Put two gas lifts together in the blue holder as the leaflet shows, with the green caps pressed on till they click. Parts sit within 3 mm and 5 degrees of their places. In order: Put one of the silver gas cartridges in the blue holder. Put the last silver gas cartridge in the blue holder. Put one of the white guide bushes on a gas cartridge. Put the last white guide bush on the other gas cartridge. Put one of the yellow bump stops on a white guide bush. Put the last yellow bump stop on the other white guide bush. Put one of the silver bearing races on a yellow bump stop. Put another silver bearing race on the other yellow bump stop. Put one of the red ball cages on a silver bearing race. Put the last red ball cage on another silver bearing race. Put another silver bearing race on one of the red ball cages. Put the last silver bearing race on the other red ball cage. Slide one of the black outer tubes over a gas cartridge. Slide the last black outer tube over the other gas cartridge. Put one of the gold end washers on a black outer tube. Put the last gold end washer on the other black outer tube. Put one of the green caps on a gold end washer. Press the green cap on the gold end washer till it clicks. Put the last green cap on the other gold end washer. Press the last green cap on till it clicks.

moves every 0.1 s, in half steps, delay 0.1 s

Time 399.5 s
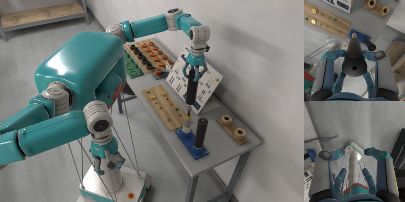C541 R463668369501600500408501540062t500462623i538500623m500538623r462500623e394623347 L549667484500600500600500505045t500530623i530500623m500472623r472500623e531628553

Li474505488m503522491r522505491
Li474505488m503522491r522505491
L496506501i474505488m503522491r522505491
L496526501499500497500i474505488m503522491r522505490
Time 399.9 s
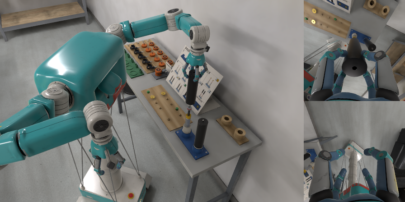C541 R463668369501600500408501540062t500462623i538500623m500538623r462500623e394623347 L549667484500600500600500505045t500530623i530500623m500472623r472500623e531628553

L497554501i474505488m503522492r522505491
L499576502i474505488m503522492r522505491
L499592502i474505488m503522492r522505491
L497596501i474505488m503522491r522505491
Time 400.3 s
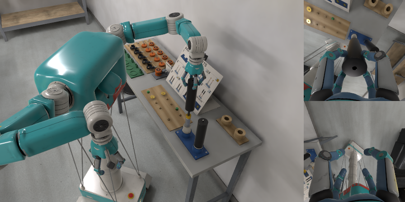C541 R463668369501600500408501540062t500462623i538500623m500538623r462500623e394623347 L549682484501600499600499505045t500530623i530500623m500472623r471500623e532634555

L497594501i474505488m503522491r522505491
L497588501i474505488m503522491r522505491
L497578501i474505487m503522491r522505490
L497562501i474505487m503522491r522505490
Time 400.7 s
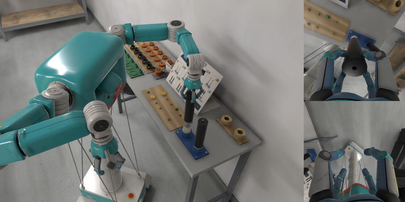C541 R463668369501600500408501540062t500462623i538500623m500538623r462500623e394623347 L549703484501600499600499505045t500530623i530500623m500472623r471500623e533645555

L499546502i474505487m503522491r522505490
L497536501i475505488m503522491r522505490
L497530501i475505488m503521491r522505490
L497532501i475505489m503521492r521505491
